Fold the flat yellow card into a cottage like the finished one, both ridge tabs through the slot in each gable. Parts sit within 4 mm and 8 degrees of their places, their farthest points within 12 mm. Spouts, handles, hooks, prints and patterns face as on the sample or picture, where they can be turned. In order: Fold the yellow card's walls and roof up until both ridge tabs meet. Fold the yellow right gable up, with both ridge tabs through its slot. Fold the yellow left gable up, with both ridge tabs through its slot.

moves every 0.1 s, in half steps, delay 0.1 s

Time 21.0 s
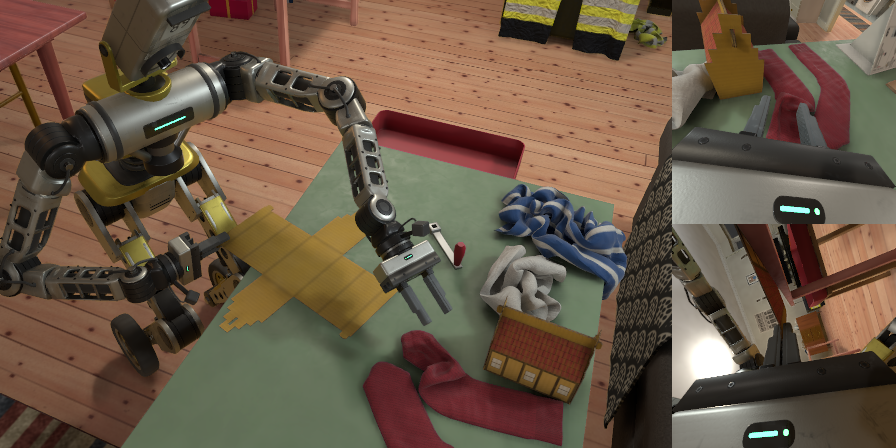C543 R440735489575501566490599509001e328741467 L546713416549544425417499445038e503670525

L495482562489510534500
L491482567488510540500
L492480572487510543500e531484590
L492480572487512543500e534520595
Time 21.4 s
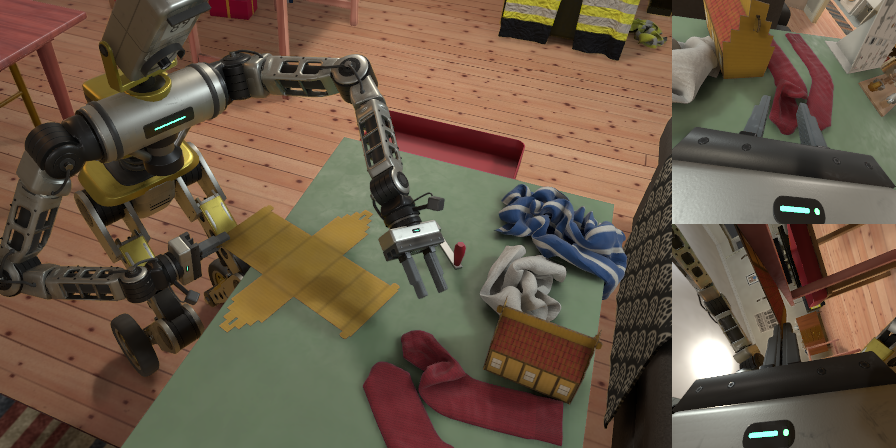C543 R440735489575501566490599509001e328741467 L545710429532549419417473451038e510664539

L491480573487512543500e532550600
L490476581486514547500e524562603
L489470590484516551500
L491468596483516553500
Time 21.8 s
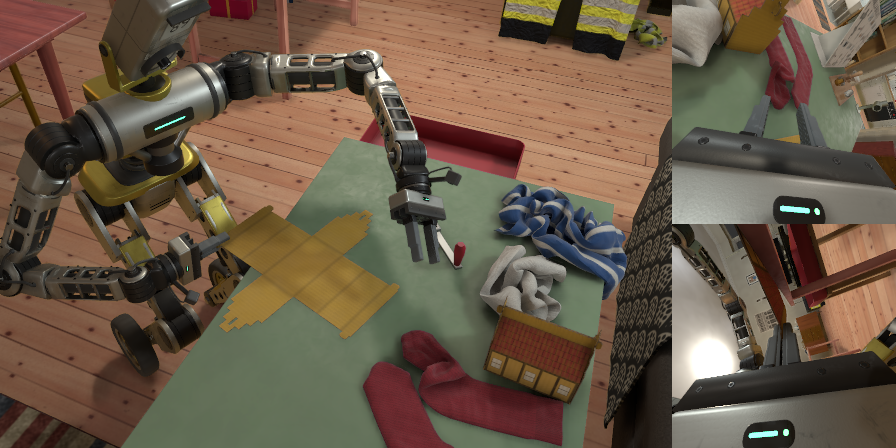C543 R440735489575501566490599509001e328741467 L543705446509547412427443462038e516672560

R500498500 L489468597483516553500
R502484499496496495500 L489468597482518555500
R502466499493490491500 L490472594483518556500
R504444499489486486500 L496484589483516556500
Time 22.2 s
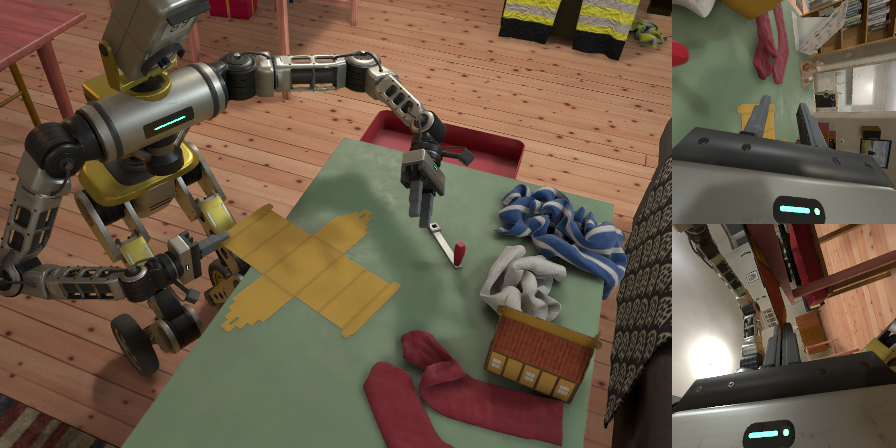C543 R440733489574501567492599508001e328741466 L541698466482533407452415479038e516682579

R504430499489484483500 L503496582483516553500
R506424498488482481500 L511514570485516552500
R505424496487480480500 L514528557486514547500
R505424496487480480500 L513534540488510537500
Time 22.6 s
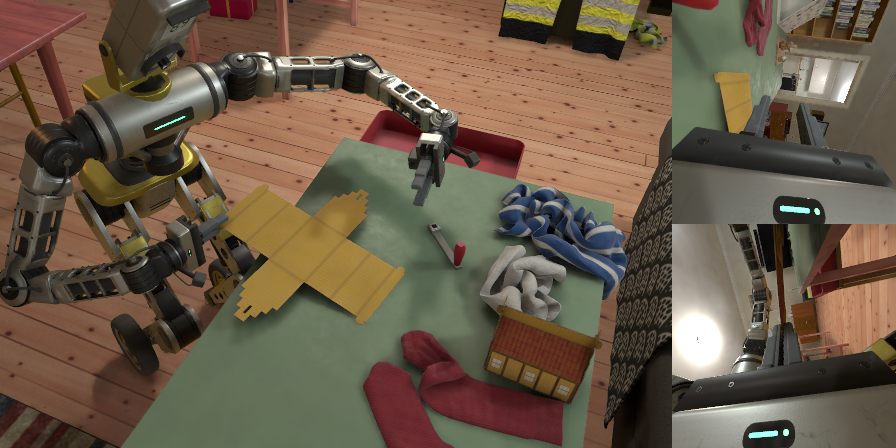C543 R441718489565499576504600498004e336741459 L542698482463512408487401493038e514687587

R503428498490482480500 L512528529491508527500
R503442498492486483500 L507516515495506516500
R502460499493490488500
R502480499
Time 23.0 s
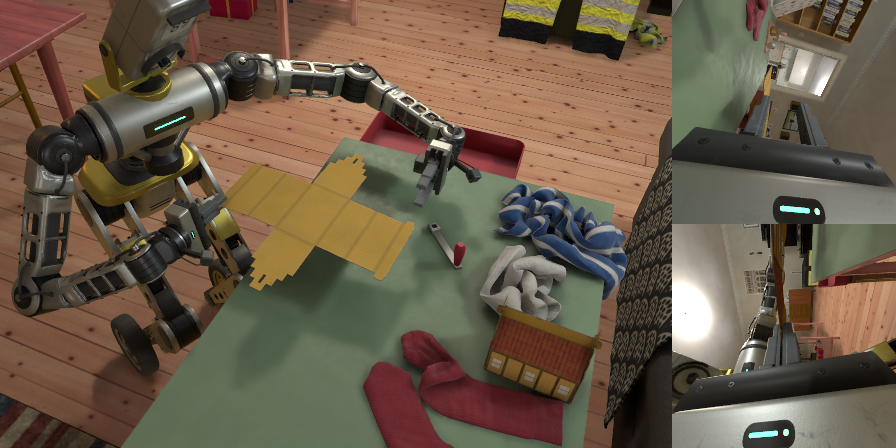C543 R442705488555497583517598492001e347739451 L544703488458500409504400499038e514693585

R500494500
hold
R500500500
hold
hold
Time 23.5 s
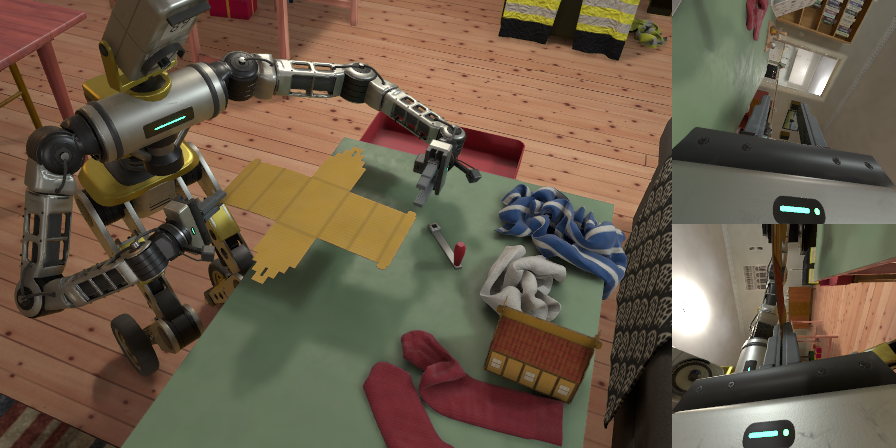C543 R442703488554497584519598491001e349739450 L544703487458500409503400499038e514693585

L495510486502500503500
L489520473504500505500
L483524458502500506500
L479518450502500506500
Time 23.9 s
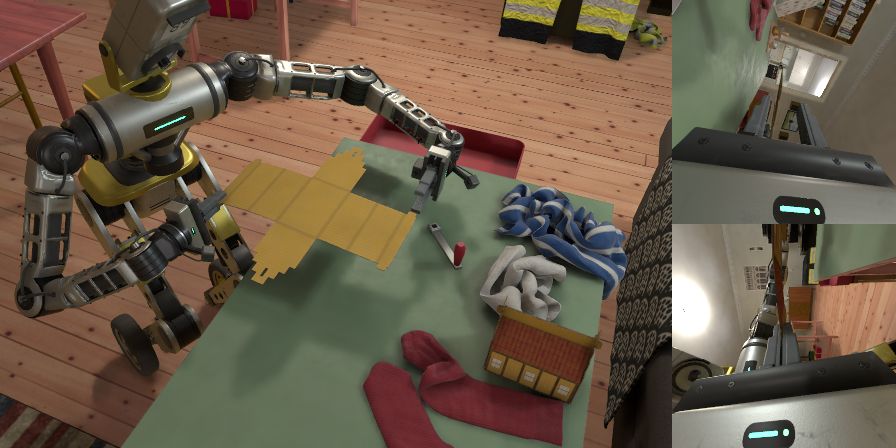C543 R442703488554497584519598491001e349739450 L542706484458500409506400497038e514694583

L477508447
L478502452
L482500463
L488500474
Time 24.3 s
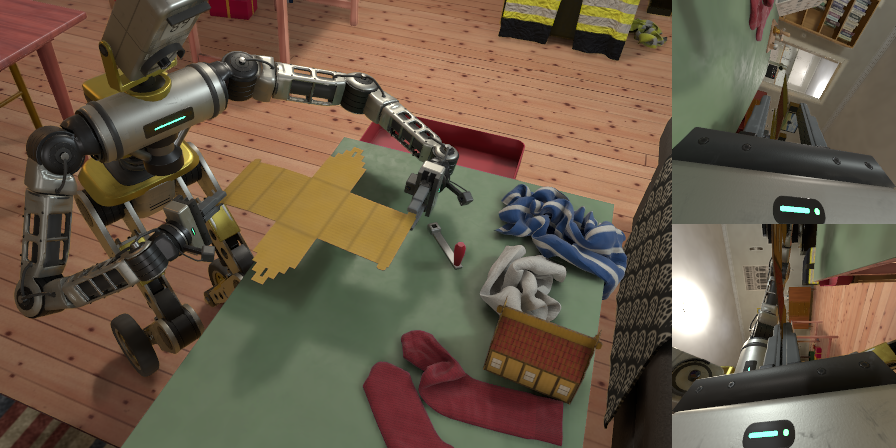C543 R442703488554497584519598491001e349739450 L537708473457500410508400496038e514696578

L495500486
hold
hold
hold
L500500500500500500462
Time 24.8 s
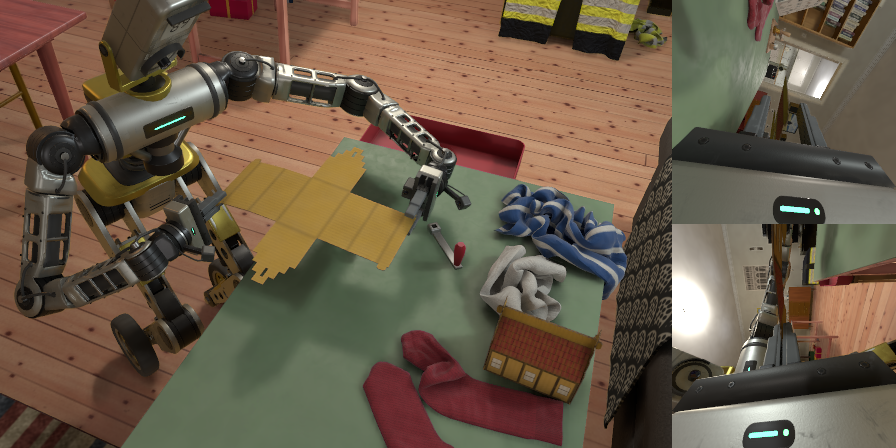C543 R442703488554497584519598491001e349739450 L536708471458500409508400496038e514696576

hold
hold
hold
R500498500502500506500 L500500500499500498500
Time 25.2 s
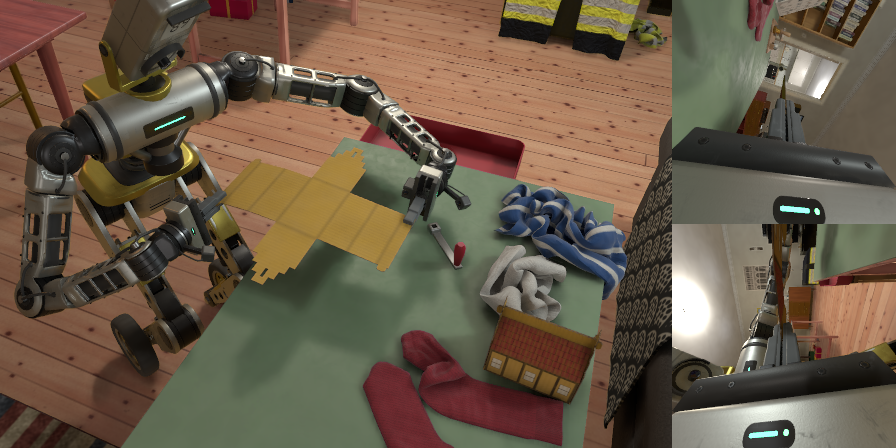C543 R442703488554497584518598491001e349739450 L536708471458500409508400496001e514696576

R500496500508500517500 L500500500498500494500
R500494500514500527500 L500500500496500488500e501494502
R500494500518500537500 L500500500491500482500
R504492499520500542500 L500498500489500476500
